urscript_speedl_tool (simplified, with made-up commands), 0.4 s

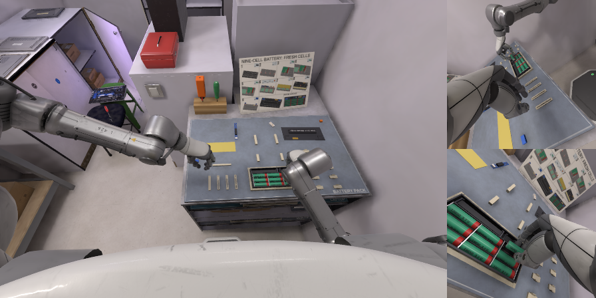R 304 685 335, 18 97 -14, -3 14 99, 13, tips 16 35 134, 25 64 135, 7 64 135, -11 46 60. L -85 604 316, 0 100 0, -100 0 -3, 12, tips 16 -36 134, 25 -65 135, 6 -65 135, -11 -44 71. Base. Camera 751, 0 84 55, 100 0 0

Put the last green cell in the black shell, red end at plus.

right: speedl(in_tool([0.003, 0.004, 0.029, 0.00, 0.00, 0.00]), a=5)
right: rq_move(255)
right: set_thumb([0.000, 0.000, 0.000])
right: set_index([0.000, 0.000, 0.000])
right: set_middle([0.000, 0.000, 0.000])
right: set_ring([0.000, 0.000, 0.000])
left: speedl(in_tool([0.000, 0.000, 0.000, 0.00, 0.00, 0.00]), a=5)
left: rq_move(225)
left: set_thumb([0.000, 0.000, 0.000])
left: set_index([0.000, 0.000, 0.000])
left: set_middle([0.000, 0.000, 0.000])
left: set_ring([0.000, 0.000, 0.000])
set_base([0.000, 0.000, 0.000])
